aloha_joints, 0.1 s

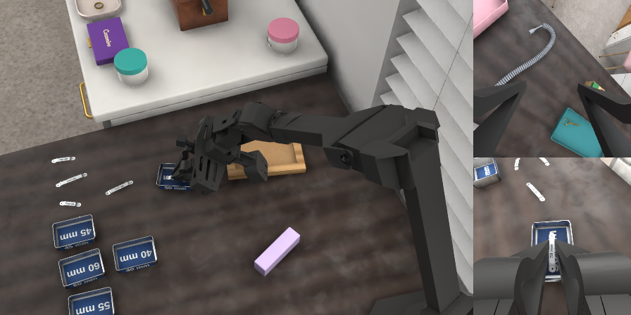R joints 27 28 102 56 35 91, 467 -151 15, 16 61 -78, 96 -28 -2, 7. L joints -29 -27 137 18 44 -176, 335 572 140, 49 3 -87, 60 -73 32, 66. Camera -125 -153 883, 57 -10 -81, -20 -98 -2
[-0.504, -0.467, 2.397, 0.317, 0.761, -3.071, 1.00, 0.478, 0.484, 1.786, 0.970, 0.607, 1.588, 0.11]

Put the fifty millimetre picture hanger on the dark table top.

[-0.504, -0.466, 2.397, 0.317, 0.761, -3.071, 1.00, 0.486, 0.430, 1.785, 0.914, 0.625, 1.657, 0.04]
